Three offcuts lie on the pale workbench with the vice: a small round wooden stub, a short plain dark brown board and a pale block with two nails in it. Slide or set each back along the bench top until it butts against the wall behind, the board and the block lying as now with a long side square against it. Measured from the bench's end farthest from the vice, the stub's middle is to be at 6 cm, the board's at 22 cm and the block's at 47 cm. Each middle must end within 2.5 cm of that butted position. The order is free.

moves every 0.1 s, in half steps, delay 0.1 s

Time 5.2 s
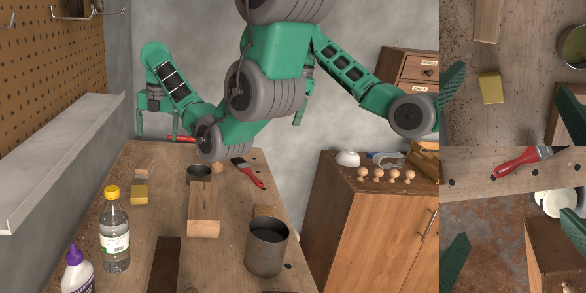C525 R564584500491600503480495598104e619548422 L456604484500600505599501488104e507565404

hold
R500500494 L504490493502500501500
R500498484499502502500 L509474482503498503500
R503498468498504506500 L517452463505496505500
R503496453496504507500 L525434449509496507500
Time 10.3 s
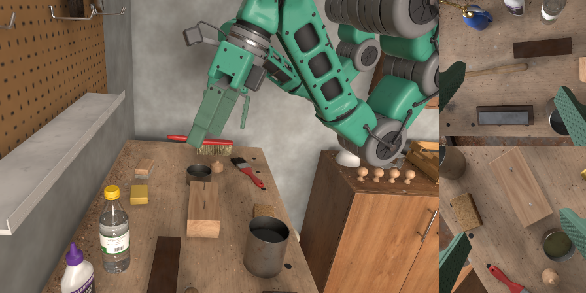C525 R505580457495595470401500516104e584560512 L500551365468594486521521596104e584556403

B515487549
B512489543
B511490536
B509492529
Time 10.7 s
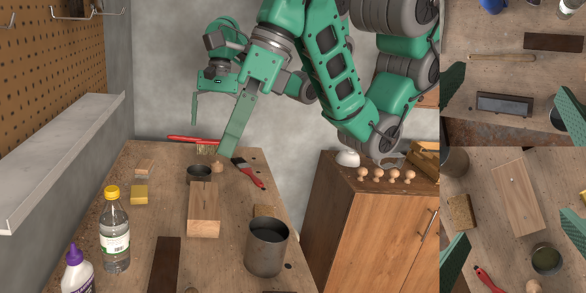C525 R501580452500595469400500502104e572560518 L509551361471594482507521598104e586556410

B507494523
B505495517
B503497511
hold
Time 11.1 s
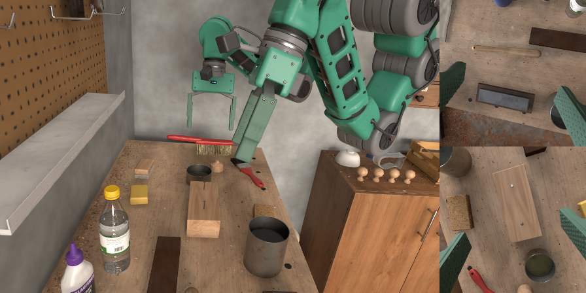C525 R499580450502595469400500495104e566560520 L513551359472594480501521598104e587556412

hold
hold
hold
hold
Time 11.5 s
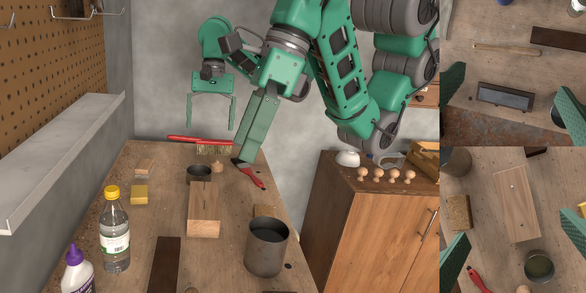C525 R499580450502595469400500495104e566560520 L513551359472594480500521598104e587556412

R500506500e500506500 L500506500e500506500
R500516500e500516500 L500516500e500516500
R500528500e500530500 L500528500e500528500
R500538500e500540500 L500538500e500540500
R500548500e502546501 L500548500e500548500
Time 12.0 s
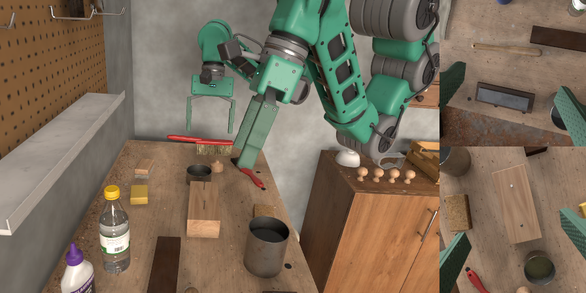C525 R499584450502595469400500495104e566565520 L513556359472594480500521598104e587562412

R500558500e503550503 L500556500e502556501
R500558500e503550503 L500558500e502556501
R500550500e500550500 L500552500e500550500
R500548500e500548500 L500548500e500548500
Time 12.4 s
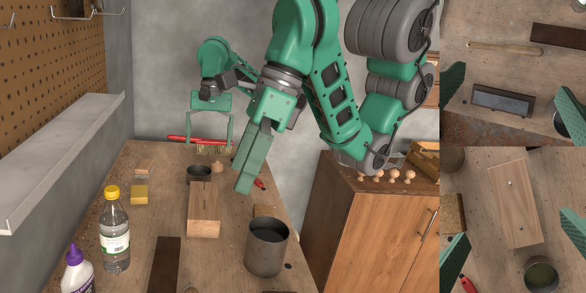C525 R499595450502595469400500495104e567576520 L513567359472594480500521598104e587573413

R500548500e500548500 L500548500e500548500
R502548501e500548500 L500546500e500548500
R500544500e498548499 L500544500e500546500
R498548499e500548500 L500548500e500548500
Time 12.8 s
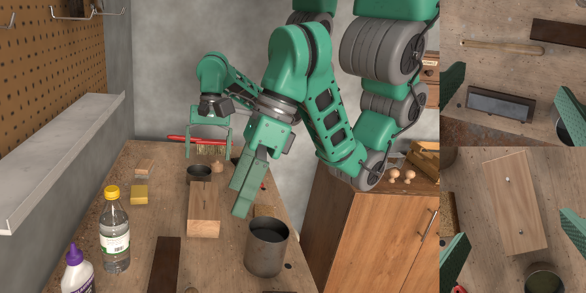C525 R499605450502595469400500495104e567586520 L513577359472594480500521598104e587582413

R500548500e500548500 L500550500e500548500
R502546501e500546500 L500546500e500546500
R500542500e500544500 L500542500e500542500
R500544500e500542500 L500544500e500544500
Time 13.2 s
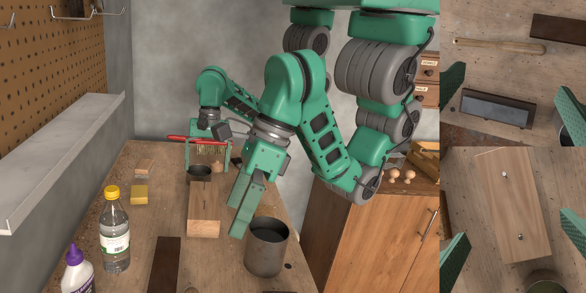C525 R499615450502595469400500495104e567595520 L513587359472594480500521598104e587592413

R500544500e500544500 L500544500e500544500
R500546500e500546500 L500546500e500546500
R500544500e498546499 L500544500e500544500
R500542500e498544499 L500542500e500542500
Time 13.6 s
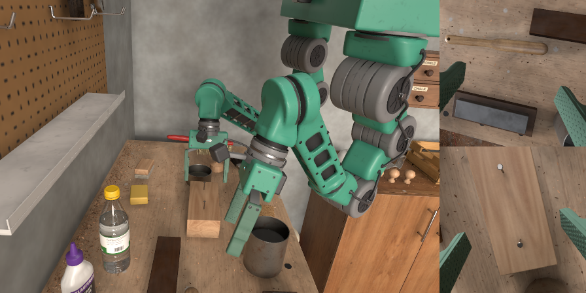C525 R499623450502595469400500495104e567602520 L513595359472594480500521598104e587599413

R500536500e499540498 L500536500e500538500
R500526500e497534497 L500526500e499530498
Re497520497 L500514500e499516498
L500504500
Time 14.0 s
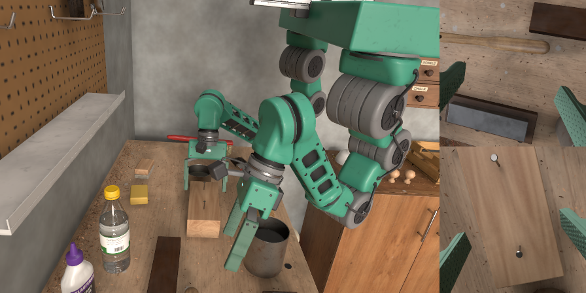C525 R499631450502595469400500495104e566611520 L513602359472594480500521598104e587607412

hold
R500502500
hold
hold
R500512492
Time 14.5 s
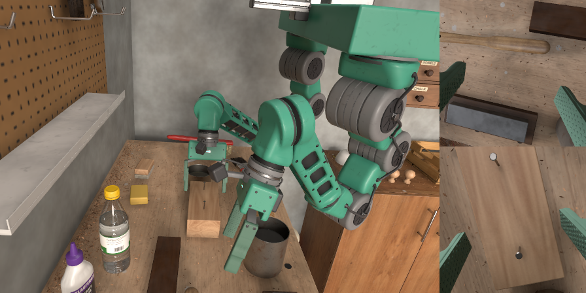C525 R499631450502595469400500495104e566611520 L513602359472594480500521598104e587607412

R500524484
R501534475
R502538471500500500482
R503536474
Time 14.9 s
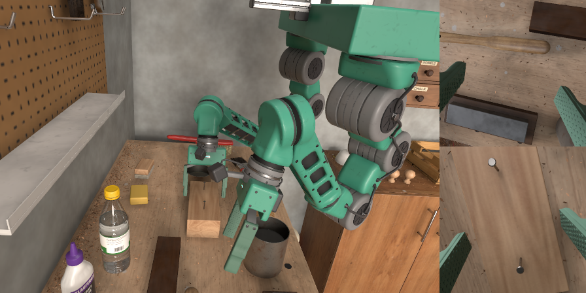C525 R499635447502595469400500495104e566613519 L513602359472594480500521598104e587607412

R502526480
R501514488
hold
R500502500
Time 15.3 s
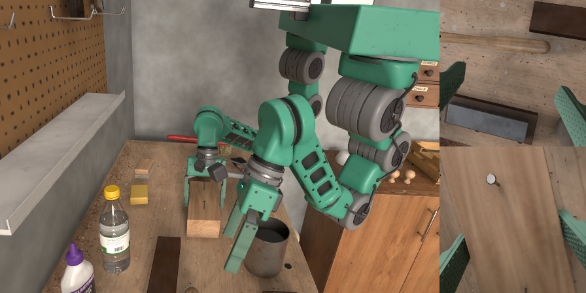C525 R499640442502595469400500495090e566614518 L513602359472594480500521598104e587607412

R500502500500498500490
R500502500500498500490
R500502500500500500490
hold
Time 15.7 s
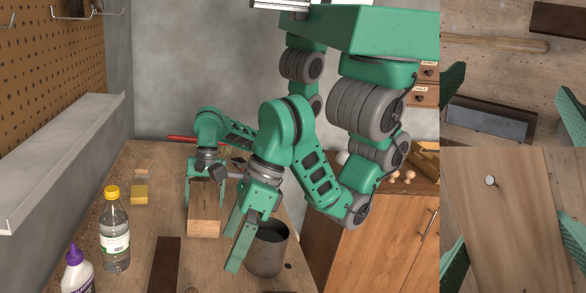C525 R499640442502595469400500495090e565614518 L513602359472594480500521598104e587607412

R500498500
R499484502
R499464502
R489434501
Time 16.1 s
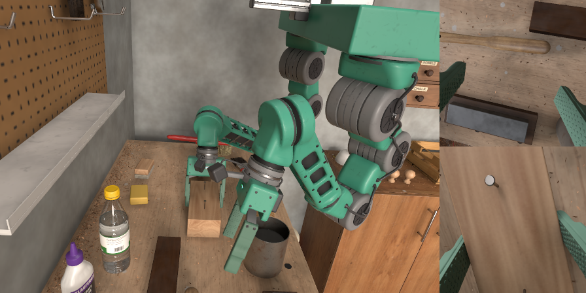C525 R499638443502595470400501495090e565613518 L513602359472594480500521598104e587607412

R477414502
R468430504
R467458505
R478484504
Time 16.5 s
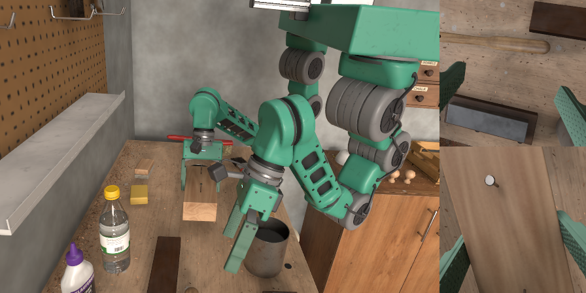C525 R494626444502595470400501495090e559609514 L513602359472594480500521598104e587607412

hold
R498494499
hold
hold
R483496501
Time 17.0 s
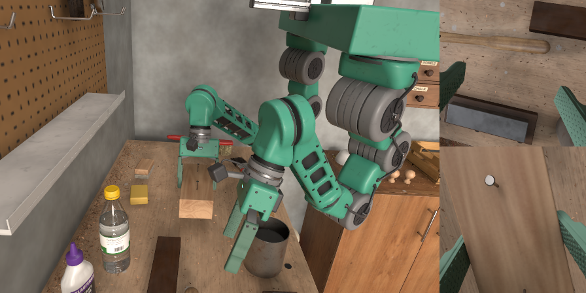C525 R493625444502595470400500495089e559609514 L513602359472594480500521598104e587607412

R462496504498498501500
R431498508499496504500
R411498513499496504500
R398500515498496506500
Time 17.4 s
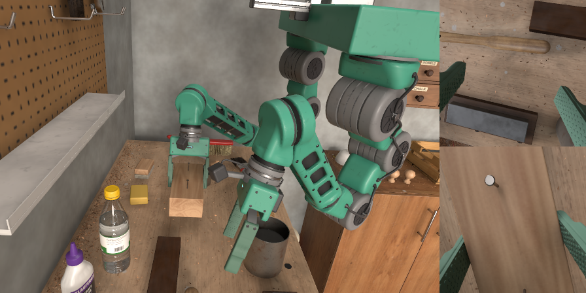C525 R481626445502595469400499492090e552607511 L513602359472594480500521598104e587607412

R394500516498496506500
R392500516500496506500
R392498516500496506500
R392498514498496506500
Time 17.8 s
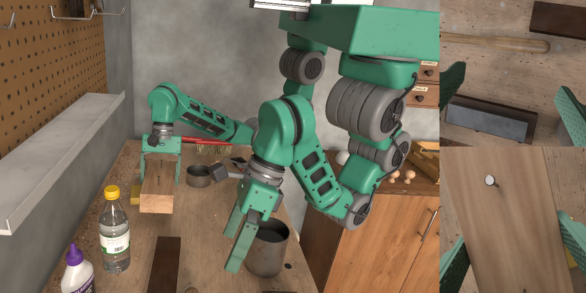C525 R459627448500595469401496489090e538602507 L513602359472594480500521598104e587607412

R392500516498496506500
R390498515500496508500
R394498514500496508500
R409508514498496506500
